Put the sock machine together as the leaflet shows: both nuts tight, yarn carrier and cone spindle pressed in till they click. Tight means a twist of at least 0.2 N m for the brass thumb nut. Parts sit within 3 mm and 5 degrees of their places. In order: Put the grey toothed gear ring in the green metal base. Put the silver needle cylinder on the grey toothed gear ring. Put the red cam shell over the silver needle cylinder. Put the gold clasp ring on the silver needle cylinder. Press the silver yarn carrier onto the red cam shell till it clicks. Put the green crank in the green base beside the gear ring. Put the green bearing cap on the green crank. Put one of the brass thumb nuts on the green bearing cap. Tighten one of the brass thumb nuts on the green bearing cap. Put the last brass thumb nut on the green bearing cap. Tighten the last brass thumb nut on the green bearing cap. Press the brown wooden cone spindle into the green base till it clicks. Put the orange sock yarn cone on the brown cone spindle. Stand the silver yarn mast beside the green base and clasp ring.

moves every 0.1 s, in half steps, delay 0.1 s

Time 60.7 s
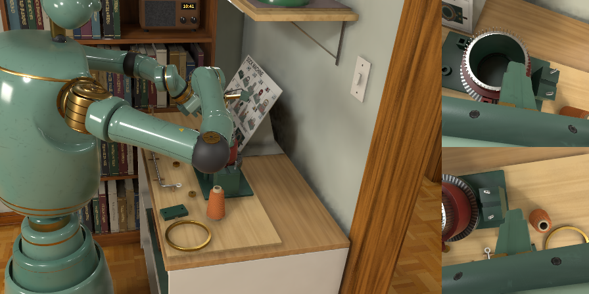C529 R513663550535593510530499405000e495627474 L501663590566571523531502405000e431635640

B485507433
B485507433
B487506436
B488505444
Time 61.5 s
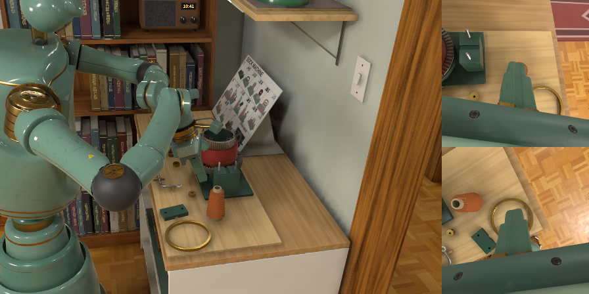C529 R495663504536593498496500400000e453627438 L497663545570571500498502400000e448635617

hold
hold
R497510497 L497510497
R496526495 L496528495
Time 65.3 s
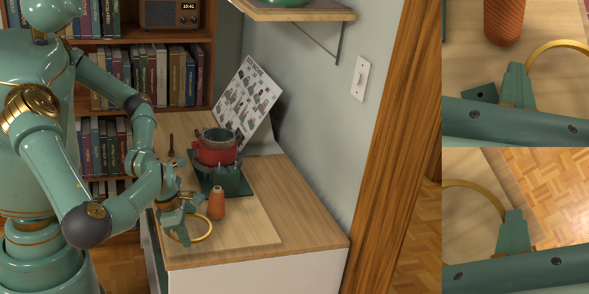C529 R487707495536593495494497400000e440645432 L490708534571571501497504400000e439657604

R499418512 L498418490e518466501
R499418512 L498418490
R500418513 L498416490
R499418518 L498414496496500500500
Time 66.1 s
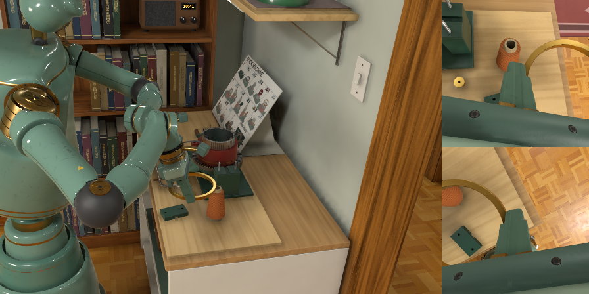C529 R489674501536593496496498400000e448633435 L491675539570571503500504400000e445645609

R527488613504484500500 L510486590496488500500
R527490613504482500500 L510490590496488500500
R526490615504482500500 L511490592497488499500
R526492614504484500500 L511490592497488499500
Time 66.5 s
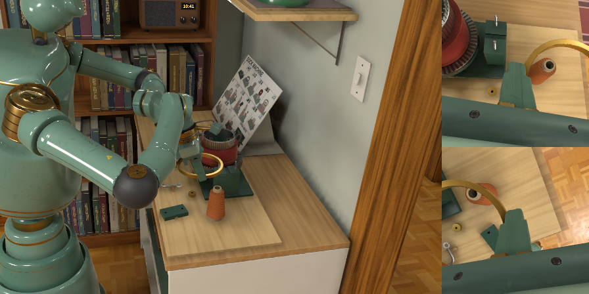C529 R496672522536593500507497400000e462635453 L494672560570571510511504401000e444644625

R524492615506484499500 L513492591497488499500
R526490614506484499500 L512492589497488499500
R525490616504484500500 L513490591497486499500
R525490618504482500500 L513490591497486499500
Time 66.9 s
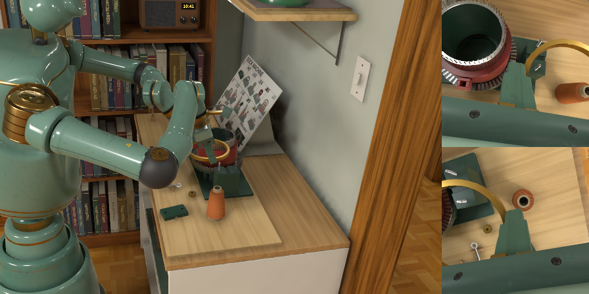C529 R504671545536593503517497402000e470635474 L497671582568571518521504402000e438643641

R523490617507482501500 L513492591497488499500
R522490615507484501500 L511492587497488499500
R519490610506484499500 L511490583497488499500
R519490604506484499500 L512490578497490497500
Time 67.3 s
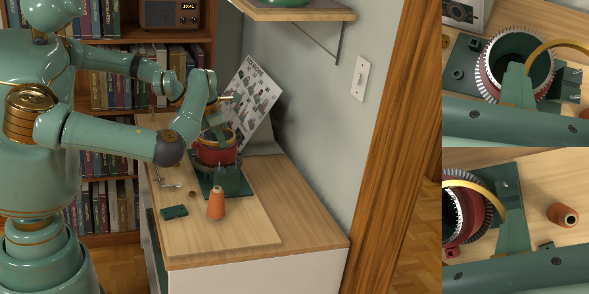C529 R511670568534594507528497404000e472635496 L499670604565571525532504405000e431641655

R511492581506488499500 L510492555497492497500
R503492554504492500500 L505494531
R497494532 L503494507497498499500
L500494496
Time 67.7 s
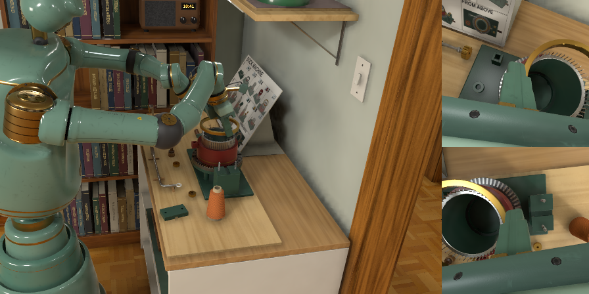C529 R515669583533594510535497406000e469633513 L501669619564571529538503408000e425639662

hold
hold
R492500510 L499500489
R489504509 L499506489
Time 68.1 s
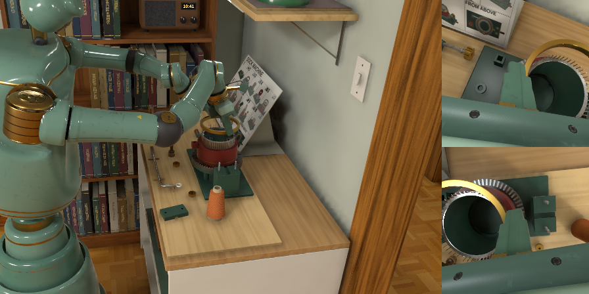C529 R516669584534594510535497406000e469632514 L501669620563571530540504408000e425639662

R489512509 L497512488499502498500
R487518510506498499500 L497516488
R489518509 L497516488
R489518509 L499518487
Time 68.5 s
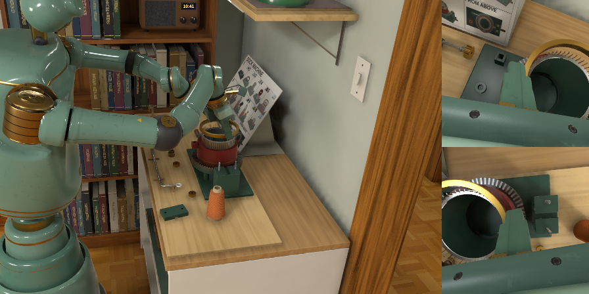C529 R515673584535593511535498406000e469635512 L501673620563571531540505408000e425641662

R490518511 L499518489
R492516510 L499516489
R492514510 L499516489
R490516511 L499516489
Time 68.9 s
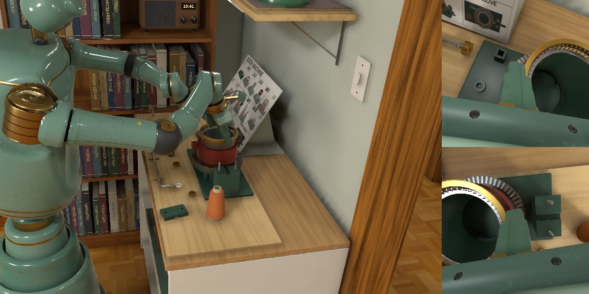C529 R515677584535593511535498406000e468637512 L501677620563571531540505408000e424643662

R490516511 L499516489
R492514510 L501514488
R492514510 L501514488
R490514511 L499514489
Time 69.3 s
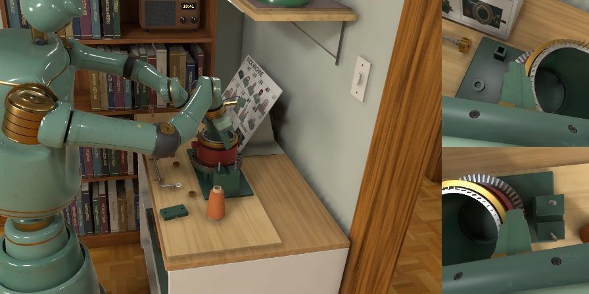C529 R515681584535593511535498406000e468639512 L501682620563571531540505408000e423645661

R490510511 L499510489
R492504510 L499504489
R492500510
R492500510503498503500
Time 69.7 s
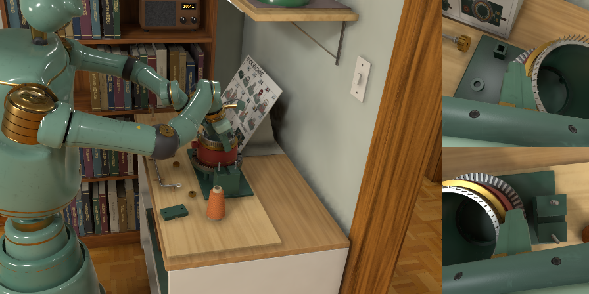C529 R515683584535593511535498406000e467641512 L501684620564571531540504408000e423646661

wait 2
R494500507 L499500494
R496498502503498501500 L498498496
R500490496500500500500 L495490504500500500500
R502476486 L491476515502498499500
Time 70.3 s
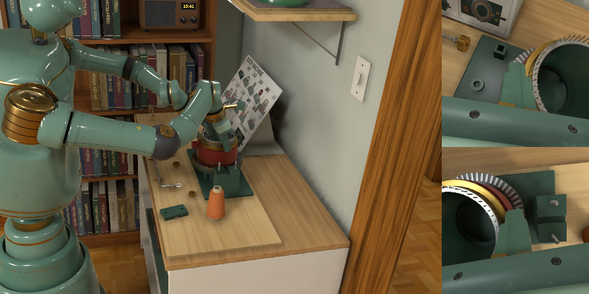C529 R515683584535593511535498407000e467641511 L500684620564571530539504408000e423646662

R495460476506494493500 L484460527502494499500
R480454470513484485500 L475458536502486499500
R458470462522470477500 L460478556501474497500
R443490458530460469500 L445502573503464497500
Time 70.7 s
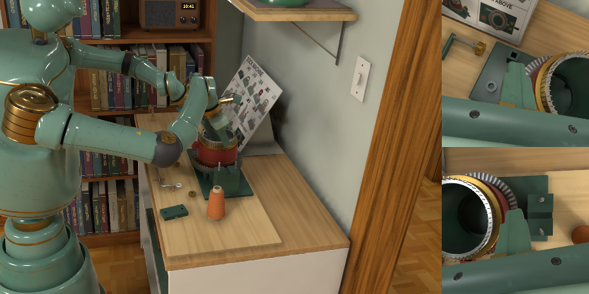C529 R512675578541589521543501410000e469641502 L496676627562570536547505412000e421643665

R431498455533456465500 L437514584503458497500
R426498454532456464500e446566362 L435518585503456497500
R426496454532456464500 L433518585503456497500
R433496458529458467500 L433518585503456497540
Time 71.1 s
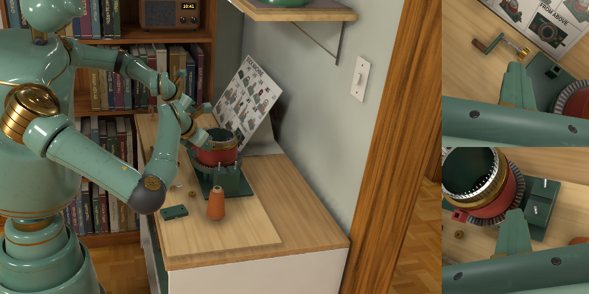C529 R497675568550567555571504430000e463654472 L483680645550567555571504430000e412644671

R448494469523468474500 L433518584505454496540
R465496481515480484500 L433518585505454496533
R482500490507490492500 L433518585503456497500
L431518584504456498500
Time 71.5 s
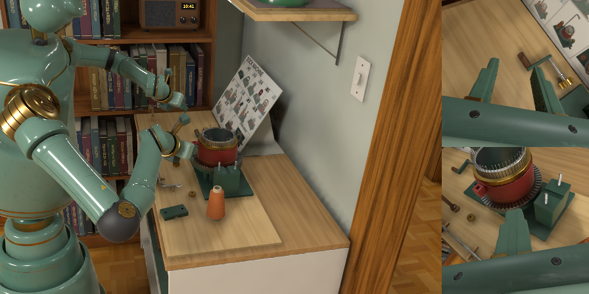C529 R488674562547551572584501445000e451658452 L470683661534564568589502454042e402643677

L431518584503454497500
L432518582503454497500
L429516581503456497500
R498498501 L429518581503456497500
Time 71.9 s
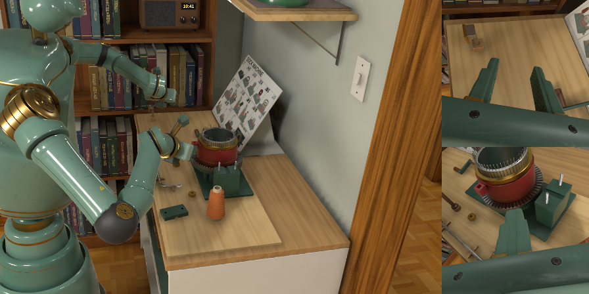C529 R487674562546550574585500447000e450658451 L455687679512562577599500485042e393641681

R498498501 L435516574503458497500
L442514566503462497500
L458510548502472499500
L472506530500482500500
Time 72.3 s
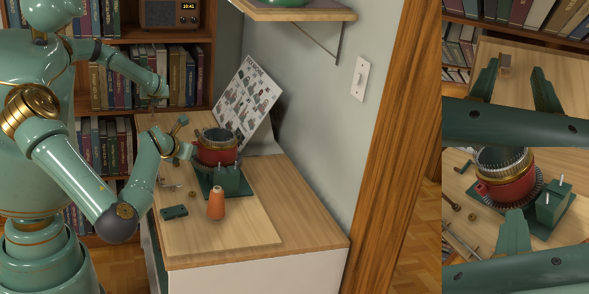C529 R487674562546550574585500447000e450658451 L440691697487560579598496519042e385637684

L486502513
hold
hold
L500500500
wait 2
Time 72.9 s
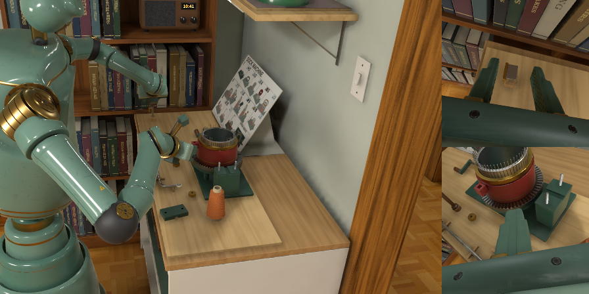C529 R487674562546550573585500447000e450658451 L437691699483561578597496524042e383637685

R499500498
L500500500
hold
R500500500
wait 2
L498502501497500499500
L499508503493498499500
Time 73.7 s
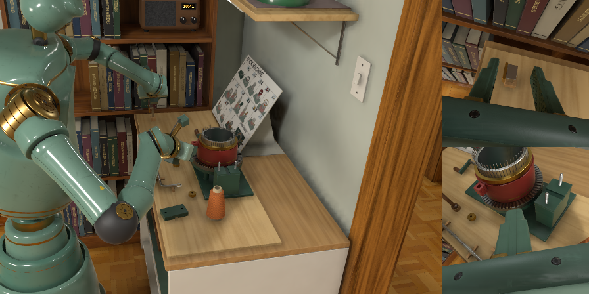C529 R487674562546550573585500447000e450658451 L437692700483561578597496524042e383637684

L498516505488498499500
L496522506488498499500
L496528511493500499500
L498532514495500498500
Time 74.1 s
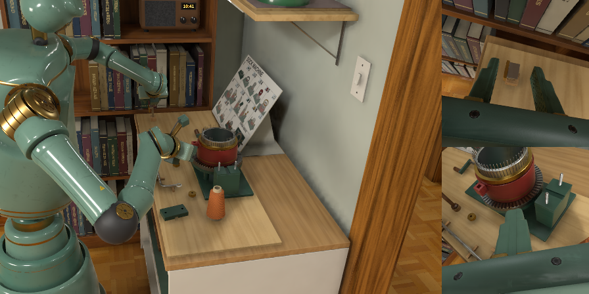C529 R487674562546550574585500447000e450658451 L437695701482566573597497526042e382636685

L497530512
L496522511
L496514506
L497508503
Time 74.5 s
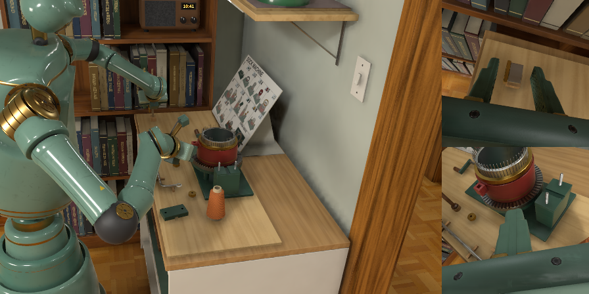C529 R487674562546550573585500447000e450658451 L436702704482568571596497526042e381638684

L499504503
hold
hold
L499498498500500500460
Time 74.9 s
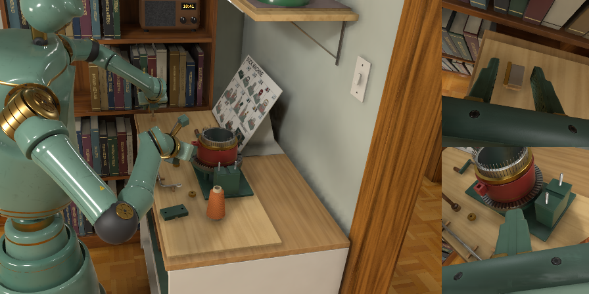C529 R487674562546550573585500447000e450658451 L436703704483568571596497526042e381638684

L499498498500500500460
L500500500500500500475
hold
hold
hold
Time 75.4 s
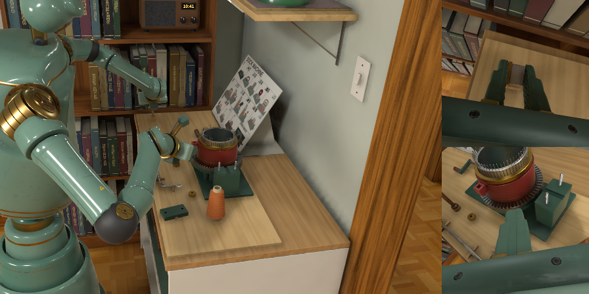C529 R487674562546550574585500447000e450658451 L436703704483568571597497526020e381638684

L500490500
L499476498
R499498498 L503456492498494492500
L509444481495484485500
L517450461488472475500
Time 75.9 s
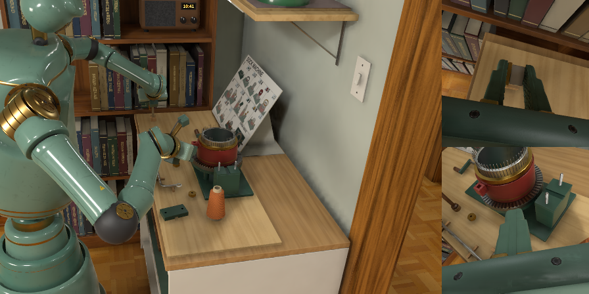C529 R487674562546550573585500447000e450658451 L436698703483569571596495528021e380636685

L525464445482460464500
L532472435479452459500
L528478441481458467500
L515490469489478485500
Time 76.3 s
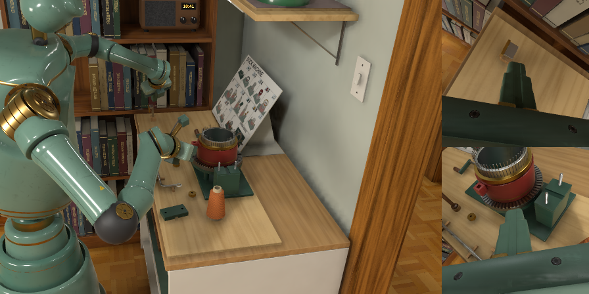C529 R487674562546550573585500447000e450658451 L442689692485580557581477554000e383633685

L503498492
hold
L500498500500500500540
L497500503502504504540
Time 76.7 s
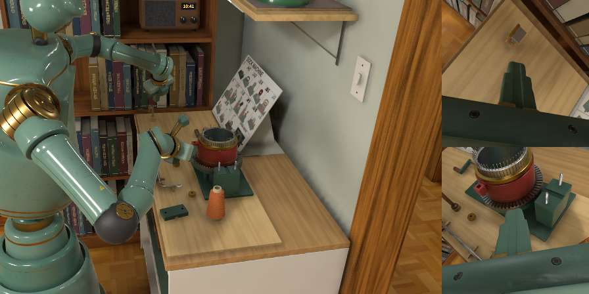C529 R487674562546550573585500447000e450658451 L444688689485584552574475563000e384633685

L493504510506510508540
L487508519512520517511
L480510529516532526500
L478512534519536531500
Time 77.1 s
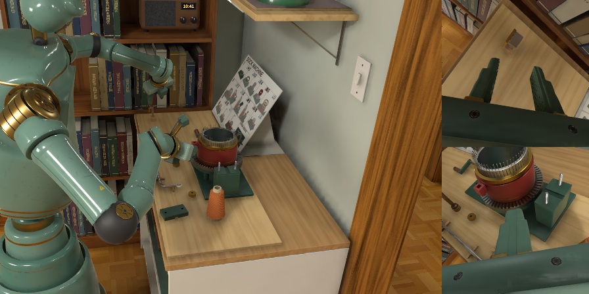C529 R487674562546550574585500447000e450658451 L443688690484581556578476558041e384634685

L477512537522538534500
L483510530519532527500
L489506520513522518500
L494504511507512510500
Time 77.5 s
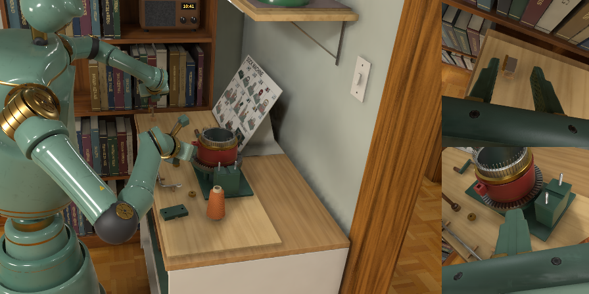C529 R487674562546550573585500447000e450658451 L438691698484567572595492529041e382636685

L497502503
hold
L499498498500500500500
L500498500
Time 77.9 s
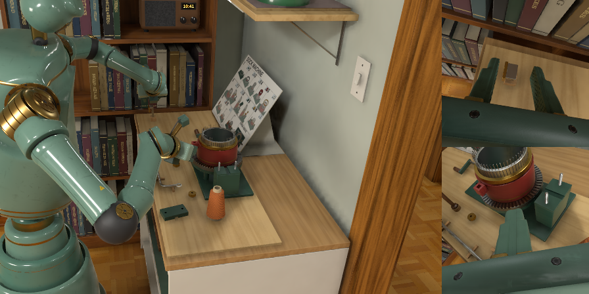C529 R487674562546550573585500447000e450658451 L437692700485564575597496524041e381636685

hold
hold
L497498499503500501500
L496498500505498502500
L497508503505498502500
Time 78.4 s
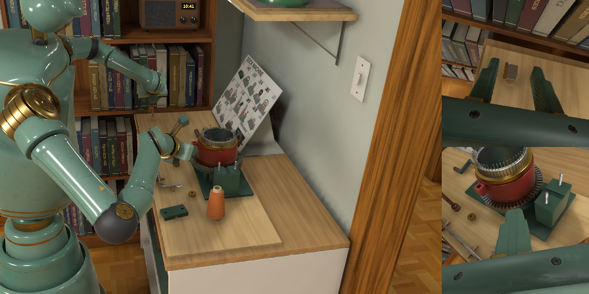C529 R487674562546550573585500447000e450658451 L437692700484563576597496524041e381636685

L497522508
L496530511503500501500
L496532511
L497524508
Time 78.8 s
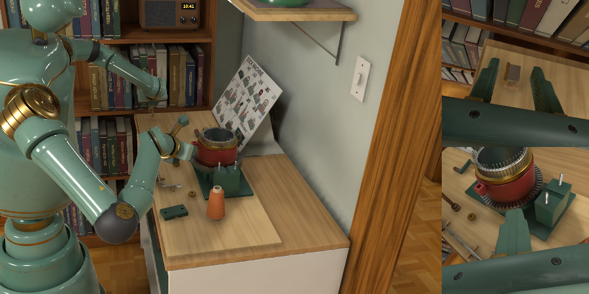C529 R487674562546550573585500447000e450658451 L436696701483561577597497524041e382638684

L498514505
L499508503
hold
hold
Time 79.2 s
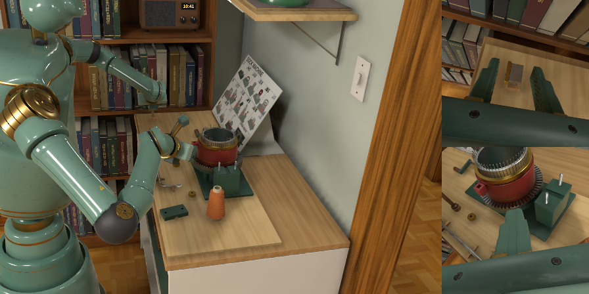C529 R487674562546550573585500447000e450658451 L436700703483561578597497524041e382640684

L500498500500500500460
hold
hold
hold
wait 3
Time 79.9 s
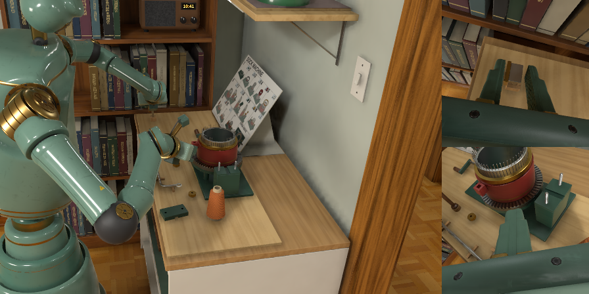C529 R487674562546550573585500447000e450658451 L436700703483561577597497524020e382640684

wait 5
L498498501
hold
hold
L497488499
L497476499
L498458501
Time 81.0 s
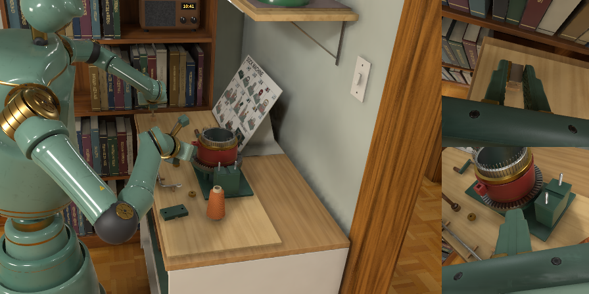C529 R487674562546550573585500447000e450658451 L436699703483561577597496524020e382639684

L499444498499498498500
L506442484495490489500
L515450469490482478500
L524468452484468470500
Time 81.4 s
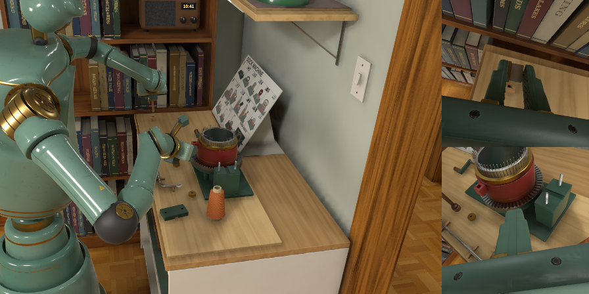C529 R487674562546550574585500447000e450658451 L436690702483562576597495526020e381635685

L529484438479458463500
L532490430476452458500
L533490428474452457500
L537490426474452457500
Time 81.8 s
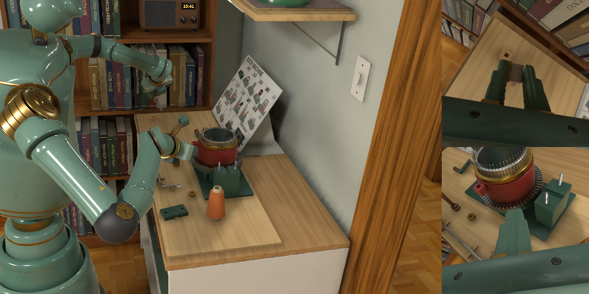C529 R487674562546550573585500447000e450658451 L442684689483578561580475555020e386633685

L537490426475450459500
L534490425473448466500
L534488425472446473500
L535488427470442477500
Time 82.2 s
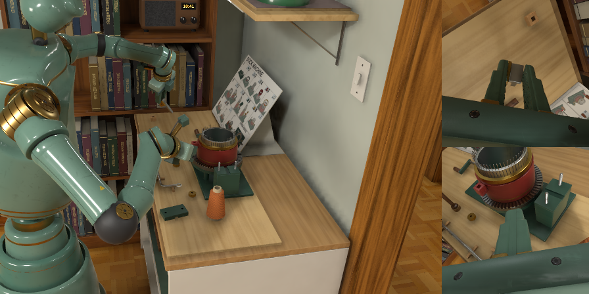C529 R487674562546550573585500447000e450658451 L450682673489591539544469584020e391632684

L535488427469442479500
L534486425469442481500
L534486425469442481500
L537484426469442485500
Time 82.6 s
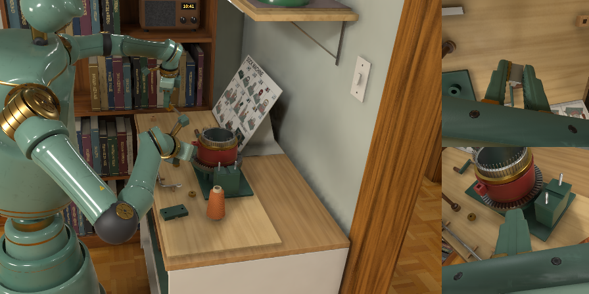C529 R487674562546550573585500447000e450658451 L458679657493599514499486599020e397631682

L535484427467440491500
L535484427466442498500
L534484425466442502500
L534484425465442505500
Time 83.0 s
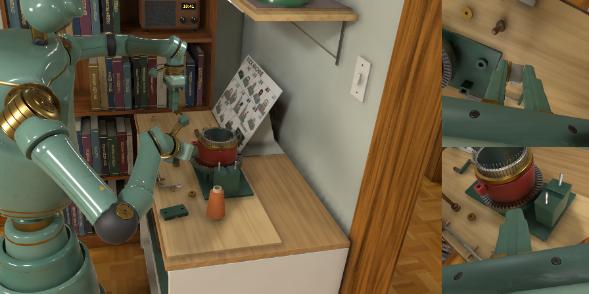C529 R487674562546550573585500447000e450658451 L466676641499599489455509589020e402631680

L535482427463442506500
L535482427463442506500
L537482426464442508500
L535482427464448517500
